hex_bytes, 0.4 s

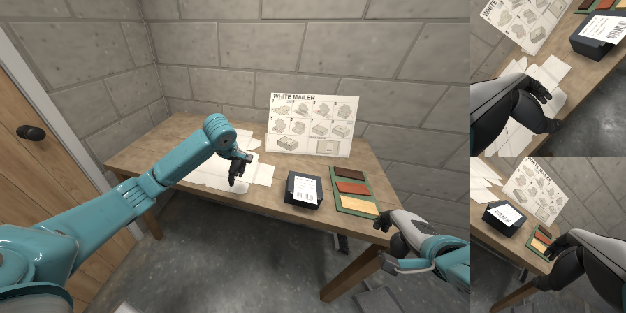R 345 395 186, 9 98 19, 41 -21 89, 47, tips 15 15 125, 21 77 125, 4 77 125. L 3 420 408, -8 98 -19, -41 -21 -89, 46, tips 15 -16 125, 21 -78 126, 4 -78 125. Base. Head 25 38. Camera 540, 0 62 78, 100 0 0

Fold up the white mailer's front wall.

80080180980080080082780080080080080080080080080080080080080080080082C8008008008008008008008008008DB948823800800
